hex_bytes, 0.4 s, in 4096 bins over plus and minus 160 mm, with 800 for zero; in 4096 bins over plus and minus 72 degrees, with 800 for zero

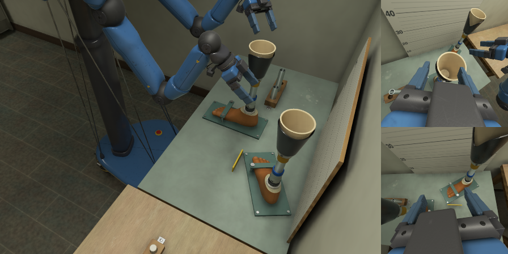R 210 656 771, 67 71 -23, -32 0 -95, 94. L 286 560 1025, 31 60 -74, -90 -7 -43, 70. Base. Camera 1044, 0 74 67, 100 0 0

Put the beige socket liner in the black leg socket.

80080080080080080000D4D29926B08A67FD7F9000800800800
